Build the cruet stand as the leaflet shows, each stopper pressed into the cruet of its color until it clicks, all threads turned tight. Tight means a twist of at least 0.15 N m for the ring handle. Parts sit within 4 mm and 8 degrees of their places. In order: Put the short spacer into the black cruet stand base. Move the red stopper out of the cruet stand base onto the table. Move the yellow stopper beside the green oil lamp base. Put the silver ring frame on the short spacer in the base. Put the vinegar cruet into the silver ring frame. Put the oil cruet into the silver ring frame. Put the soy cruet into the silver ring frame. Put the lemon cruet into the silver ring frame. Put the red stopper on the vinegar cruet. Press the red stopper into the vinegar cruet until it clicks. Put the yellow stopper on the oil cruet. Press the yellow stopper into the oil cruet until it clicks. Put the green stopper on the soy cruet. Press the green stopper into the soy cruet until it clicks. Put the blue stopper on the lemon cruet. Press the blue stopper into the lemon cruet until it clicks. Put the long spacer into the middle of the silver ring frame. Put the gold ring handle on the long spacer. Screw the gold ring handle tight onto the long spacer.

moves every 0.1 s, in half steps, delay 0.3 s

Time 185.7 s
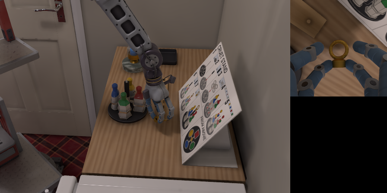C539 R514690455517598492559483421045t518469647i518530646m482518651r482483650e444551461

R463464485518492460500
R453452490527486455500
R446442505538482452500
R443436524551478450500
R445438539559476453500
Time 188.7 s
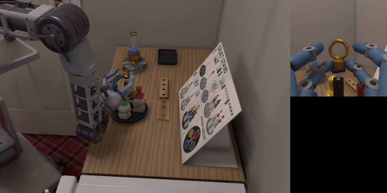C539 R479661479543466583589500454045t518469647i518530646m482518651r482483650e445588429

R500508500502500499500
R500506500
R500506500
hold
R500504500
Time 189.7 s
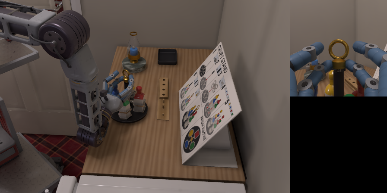C539 R479665479543464583589499454045t518469647i518530646m482518651r482483650e445593429

R500502500
hold
hold
Rm500505500r500495500
Rm500508500r500492500
Rm500510500r500490500
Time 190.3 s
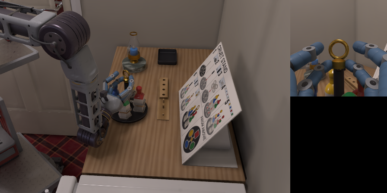C539 R479665479542464583589499454045t518469647i518530646m482517651r482483650e445593429

Rm500507500r500493500
Rm500501498r500499498
R500502500m500498497r500502497
Rm500498497r500502497
hold
hold
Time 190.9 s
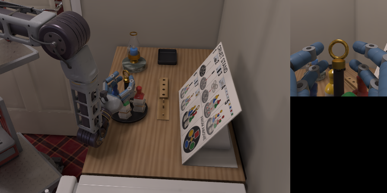C539 R479665479543464583589499454045t518469647i518530646m482526650r482474650e445593429

Rm500501499
Rr500500499
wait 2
R497496495498502501500
R494490487496504500500
R489482483487512497500
R488476486475520495500
R487472491458528492500
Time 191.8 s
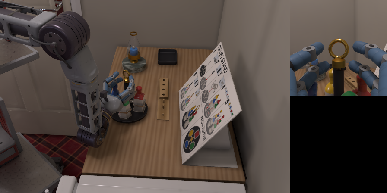C539 R479665478543464583589499454045t518469647i518530646m482525647r482476646e445593428

R485470496444532490500
R484470504430530486500
R484472508422524483500
R485474510419514480500
R485474510417506481500
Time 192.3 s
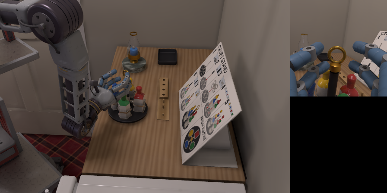C539 R476660475557484580578480441045t518469647i518530646m482525647r482476646e442575424

R487474511416498479500
R487474511416492479500
R489476510418484479500
R490476512418480479500
R491476513419474480500
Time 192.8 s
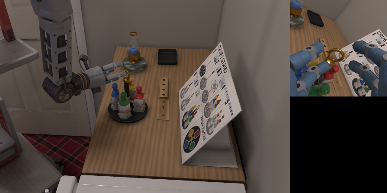C539 R473655477567522570564435459045t518469647i518530646m482525647r482476646e435543432

R489474514419470482500
R491474513420466484500
R492476515423464485500
R496478518424460487500
R500482518424456491500
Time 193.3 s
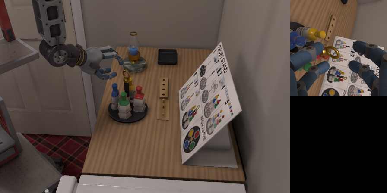C539 R470649479564557551548418531045t518469647i518530646m482525647r482476646e423519448

R509486518426452495500
R517492516428452500500
R521500512437454507500
R522506509445458514500
R522508504459466521500
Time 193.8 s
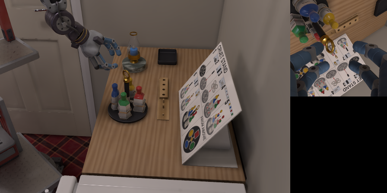C539 R469645483557577528517455588045t518469647i518530646m482525647r482476646e409505465

R521510505468476525500
R520510499473482527500
R522512496475484530500
R526514489475476535500
R528518488479468538500
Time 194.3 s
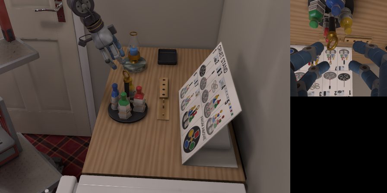C539 R474646484540591508488497599045t518469647i518530646m482525647r482476646e408504473

R525518492489464537500
R522518496499468534500
R514516497505476524500
R509514500504484513500
hold
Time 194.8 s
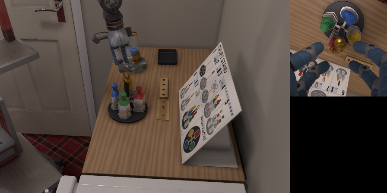C539 R479651482512599496464508593045t518469647i518530646m482525647r482476646e416512475

R502504499501498502500
R499500498
hold
hold
R501512502500502500500t500503500i500497500m500496500r500503500
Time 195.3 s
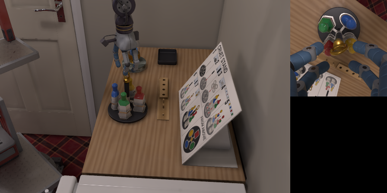C539 R481653482500600500452500588045t518469647i518530646m482525647r482476646e422517474

R501520502t500507500i500493500m500493500r500506500
R501520502500498500500t500510500i500490500m500490500r500510500
R500512500500494500500t500511500i500489500m500495500r500504500
R500510500t500510500i500489500m500495500r500505500
R500510500t500505500i500495500
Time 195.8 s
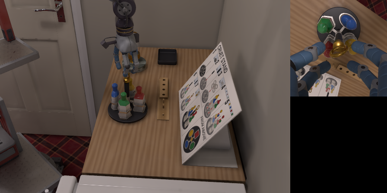C539 R481656483500600500453500588037t518474647i518527646m482521647r482479646e423518474

R500510500t500504500i500495500
R500510500t500508497i500489496m500488496r500511496
R500510500t500501500i500499500m500499500r500501500
R500512500i500500501
R500512500
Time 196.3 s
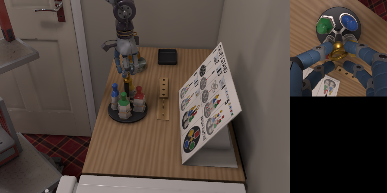C539 R481658483499600500451500587015t518485647i518516646m482514647r482486646e424520475

R500510500499508498500t500499501
R502506499499548498500
R499502498500592500500m500501500
R501500497500620500500
R501500497500626500500
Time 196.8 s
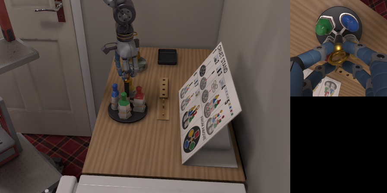C539 R481661483500600499455501589012t518486647i518514647m482513647r482487646e426521475

R502500499502626499500
R499500498502626499500i500501499
R499500498500626500500
R500500500500626500500
R500500500500626500500
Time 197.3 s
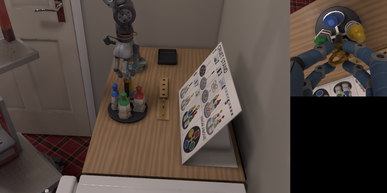C539 R481661482500600500543500590012t518486647i518514647m482514647r482487646e426522475

R497498499500626500500
R497500499500626500500i500500501
R498500501500628500500
R500500500500628500500
R500500500500626500500
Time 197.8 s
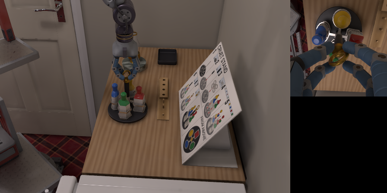C539 R481661482500600500600500503012t518486647i518514646m482514647r482487646e426522475

R498500501499626498500
R498500501500626500500
R498500501500626500500
R500500500500626500500
R499500503500626500500
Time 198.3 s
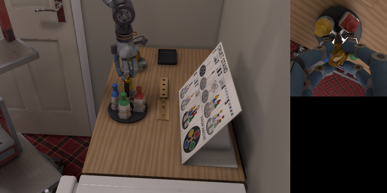C539 R481661482500600500538500408012t518486647i518514647m482514647r482486646e426521475

R501500502500626500500i500501500
R501500502500626500500
R501498502500618500500
R500486500500574500500
R500474500500522500500
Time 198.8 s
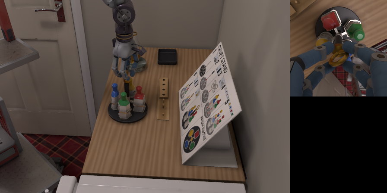C539 R481661482500600500436500423012t518486647i518514647m482514647r482486646e426521475

R498468501500492500500
R498474501500486500500i500499499
R500484500i500499500
hold
hold
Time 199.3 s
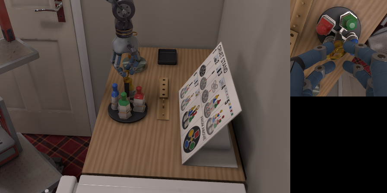C539 R481656483500600500412500453013t518486647i518515647m482514647r482486646e424519475

R500500500
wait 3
R498500501500476500500
R497500499500432500500
R497500499500394500500
R499500498500380500500
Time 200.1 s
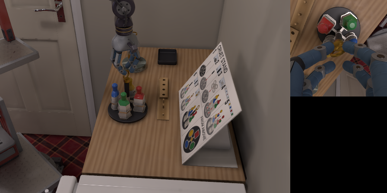C539 R481655483500600500413500450012t518486647i518514647m482514647r482486646e423518474

R499500498500378500500
R501500497500378500500
R501500497500378500500
R501500497500378500500
R499500498500378500500
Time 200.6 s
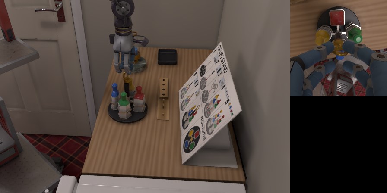C539 R480655482500600500487500401012t518486647i518514647m482514647r482486646e422517474

R501500497500378500500
R501500497500378500500
R504500498500378500500
R502500499500378500500
R502500499500378500500
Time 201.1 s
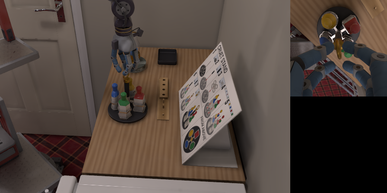C539 R480655482500600500573500432012t518486647i518514647m482514647r482486646e422517474

R502500499500376500500
R503500501498376501500
R503500501498378501500
R502500504500378500500
R501500502500378500500
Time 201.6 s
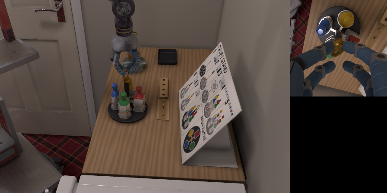C539 R481655481500600500591500541012t518486647i518514647m482514647r482486646e423518474

R501502502500378500500
R501500502500378500500
R501500502500378500500
R499500503500378500500
R499500503498378501500
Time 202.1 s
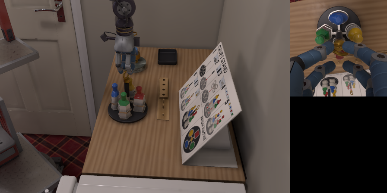C539 R481655482500600500509500600012t518486647i518514647m482514647r482486646e423518474

R499506503498402501500
R499518503500448500500
R500528500500484500500
R499532498
R500524500500526500500
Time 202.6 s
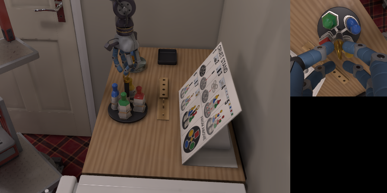C539 R481656483500600500424500565012t518486647i518514647m482514647r482486646e423518475

R502514499500572500500
R501502497500608500500
R501500497500622500500
R499500498500624500500t500501499
R499500498500626500500
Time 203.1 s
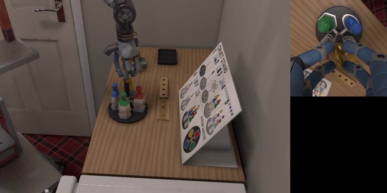C539 R482661482500600500445500584013t518485647i518514647m482515647r482486646e426522475

R499500498499626498500
R499500498499624498500t500502499m500498500
R499500498502624499500
R499500498502624499500t500503499
R497500499500624500500m500498499
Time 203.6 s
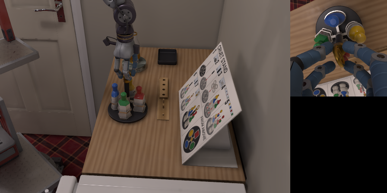C539 R481661482500600499538501592013t518485647i518514647m482515647r482486646e426522475

R498498501500624500500
R498498501500626500500t500503499
R498500501500626500500t500504499
R498500501500624500500
R498500501499624498500
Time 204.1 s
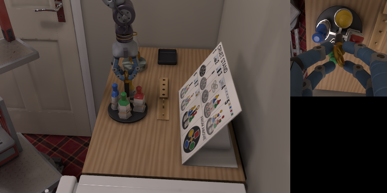C539 R481661482500600500600500500013t518485647i518514647m482514647r482486646e426522474

R501498502499624498500
R501500502500624500500
R501500502502624499500
R501500502500624500500
R501498502500626500500t500503499
